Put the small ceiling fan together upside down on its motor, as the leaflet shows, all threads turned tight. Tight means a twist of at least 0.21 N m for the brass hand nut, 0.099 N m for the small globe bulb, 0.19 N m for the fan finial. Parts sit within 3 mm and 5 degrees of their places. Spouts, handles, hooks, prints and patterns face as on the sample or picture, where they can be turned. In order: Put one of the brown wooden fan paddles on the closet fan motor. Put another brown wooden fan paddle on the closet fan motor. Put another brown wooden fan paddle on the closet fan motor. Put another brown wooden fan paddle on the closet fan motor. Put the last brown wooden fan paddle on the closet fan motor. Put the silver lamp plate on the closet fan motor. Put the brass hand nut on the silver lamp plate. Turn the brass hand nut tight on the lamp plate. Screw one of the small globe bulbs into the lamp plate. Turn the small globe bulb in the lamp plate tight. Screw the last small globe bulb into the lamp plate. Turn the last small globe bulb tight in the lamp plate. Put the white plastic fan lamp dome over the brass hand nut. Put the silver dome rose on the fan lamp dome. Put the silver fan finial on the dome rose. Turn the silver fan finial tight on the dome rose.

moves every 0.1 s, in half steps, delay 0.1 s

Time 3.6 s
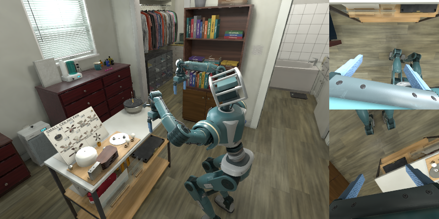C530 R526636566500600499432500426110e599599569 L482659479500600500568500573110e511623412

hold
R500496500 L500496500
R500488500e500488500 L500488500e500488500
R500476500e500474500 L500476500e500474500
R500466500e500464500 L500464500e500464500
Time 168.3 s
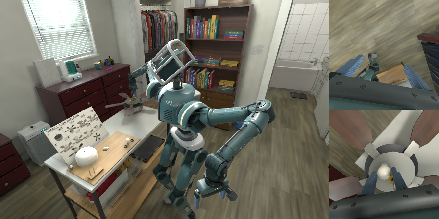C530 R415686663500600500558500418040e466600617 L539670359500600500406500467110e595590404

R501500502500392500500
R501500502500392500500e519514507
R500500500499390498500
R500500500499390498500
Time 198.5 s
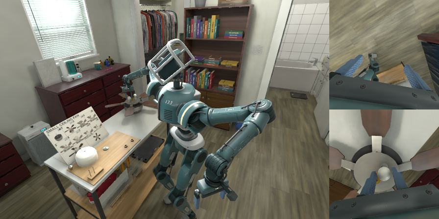C530 R404686646500600500403500477040e470605619 L539670359500600500406500467110e595590404

R500500500500608500500
R500500500501610502500
R499500498501610502500
R499500498501608502500
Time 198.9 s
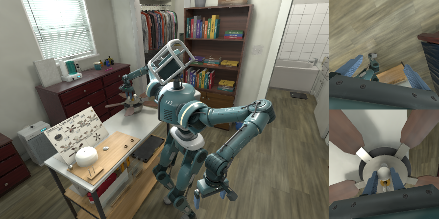C530 R404686646500600500417500555032e468603619 L539670359500600500406500467110e595590404

R499500498501608502500e494490496
R500500500501610502500
R500500500501610502500
R500500500501610502500
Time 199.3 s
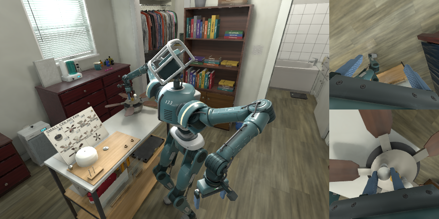C530 R404686646500600499485501599032e466600617 L539670359500600500406500467110e595590404

R499498498501610502500
R499498498503610501500e492486493
R499498498503610501500
R499498498501608502500
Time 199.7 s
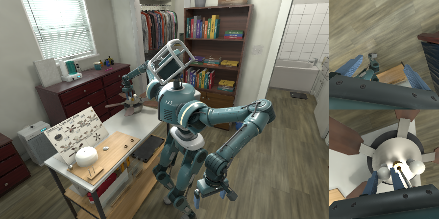C530 R404686646500600499564500577032e464597616 L539670359500600500406500467110e595590404

R499498498501608502500
R499498498501608502500
R499498498501608502500
R499498498501610502500
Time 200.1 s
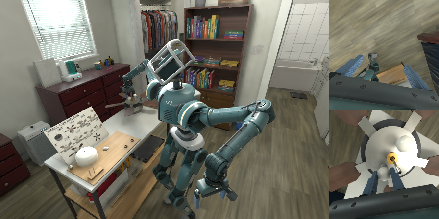C530 R404686646500600500600500505032e461593613 L539670359500600500406500467110e595590404

R499498498501610502500e486486489
R497498499501610502500
R497498499499610503500
R497498499502610504500
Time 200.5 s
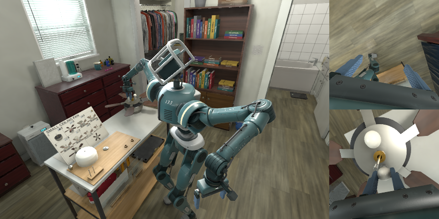C530 R404686646501600500571499429032e456591611 L539670359500600500406500467110e595590404

R497496499502610504500
R497496499501602502500
R497496499501562502500
R497496499501522502500
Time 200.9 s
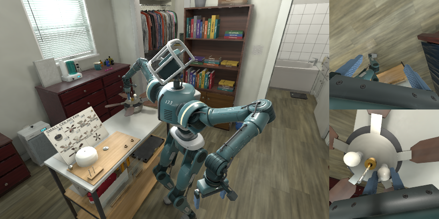C530 R404686646501600499502499400032e451588607 L539670359500600500406500467110e595590404

hold
hold
R497496499501452502508e516504510
R497496499500406500500
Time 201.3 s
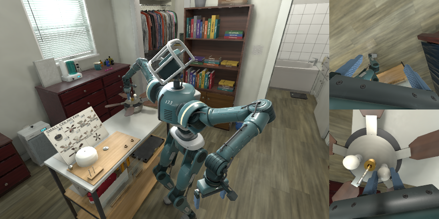C530 R404686646500600499502499400032e451588607 L539670359500600500406500467110e595590404

R502498499502390499500
R503502501502390499500
R500500500500390500500
R500500500499390498500e524518517
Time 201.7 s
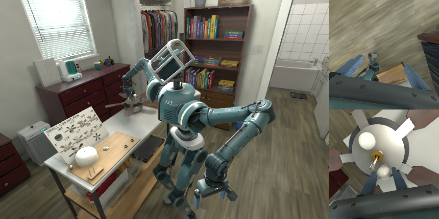C530 R404686646500600500575500434040e456589610 L539670359500600500406500467110e595590404

R501500502501392497500
R500502500501392497500
R500502500499392498500
R500500500499390498500
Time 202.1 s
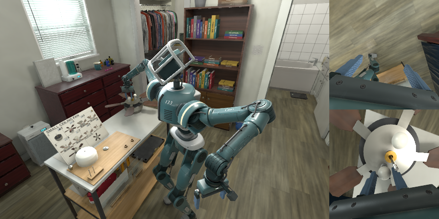C530 R404686646500600500599500511040e460593613 L539670359500600500406500467110e595590404

R501500502500390500500
R500500500500392500500e519518513
R500500500499392498500
R500500500499392498500
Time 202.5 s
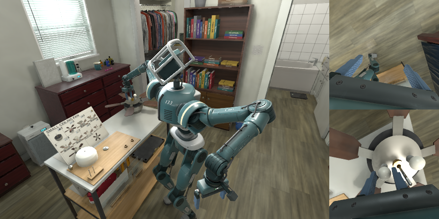C530 R404686646500600500559500581040e464596616 L539670359500600500406500467110e595590404

R500500500500390500500
R500500500500390500500
R503500501499390498500
R500500500499390498500
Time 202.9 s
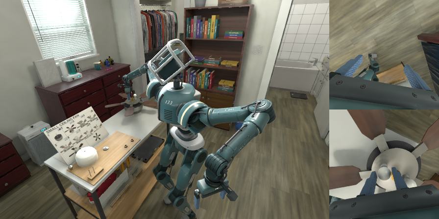C530 R404686646500600500479500598040e466599617 L539670359500600500406500467110e595590404

R498500501500390500500e512518507
R500500500499392498500
R502500499501390497500
R500500500499390498500
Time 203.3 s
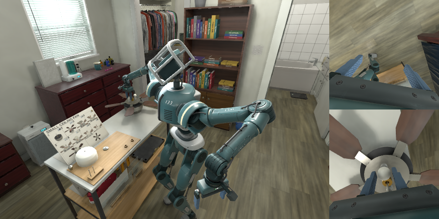C530 R404686646500600500413500550040e468603619 L539670359500600500406500467110e595590404

R500500500499390498500
R500500500500398500500
R500500500500438500500e509512505
hold
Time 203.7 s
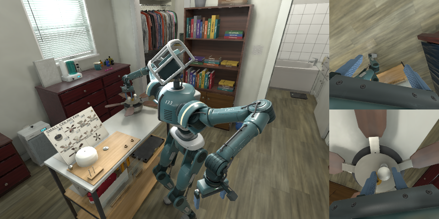C530 R404686646500600500403500476040e469605619 L539670359500600500406500467110e595590404

hold
R500500500500500500500
hold
R500500500
R500500500500508500489
